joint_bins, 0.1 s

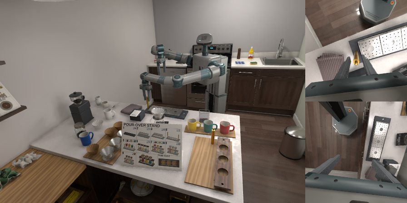R joints 112 32 -83 109 -66 101 -51, 511 -121 357, 0 0 -100, 75 67 0, 128. L joints 84 -3 -76 52 76 -97 85, 728 -63 129, 0 0 -100, -53 85 0, 44. Torso joints 790. Base. Camera 1239 1510 923, -30 -84 -45, -92 38 -10

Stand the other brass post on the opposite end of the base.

128 128 128 128 128 128 128 255 132 132 132 133 130 122 130 88 128 128 128 128
